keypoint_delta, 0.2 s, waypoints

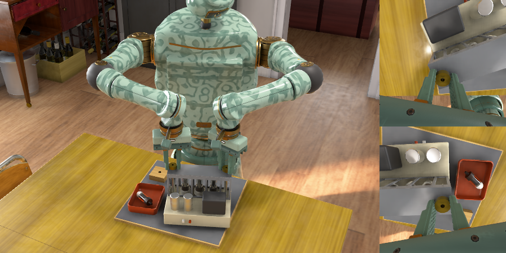R -56 875 1177, 1 100 0, -100 1 -9, 24. L 107 875 1161, 0 100 0, -77 0 64, 24. Base. Camera 1042, 0 53 85, 100 0 0

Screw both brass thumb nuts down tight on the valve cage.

R501500498485500485511499519 L501500499520499506480500499 B500500500
